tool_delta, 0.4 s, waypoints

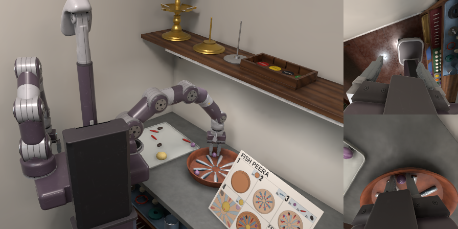R 259 1086 1558, -1 100 0, 100 1 -4, 30. L -551 982 1363, 0 100 -1, 98 0 20, 94. Base. Camera 1118, 1 48 88, 100 -3 0

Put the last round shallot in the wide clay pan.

R526463448499500526510 L500500500 B500500500
